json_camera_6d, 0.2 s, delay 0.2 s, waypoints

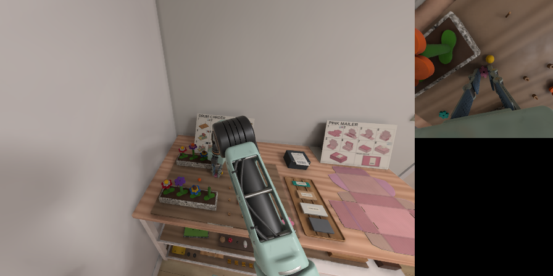R 56 221 866, 0 81 58, 90 26 -36, 22. Base. Camera 719, 0 -82 -58
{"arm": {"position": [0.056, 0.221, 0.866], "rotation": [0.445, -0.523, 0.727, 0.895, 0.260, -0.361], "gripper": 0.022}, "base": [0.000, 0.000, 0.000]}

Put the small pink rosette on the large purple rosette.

{"arm": {"position": [0.046, 0.195, 0.835], "rotation": [0.445, -0.517, 0.731, 0.895, 0.258, -0.363], "gripper": 0.019}, "base": [0.000, 0.000, 0.000]}
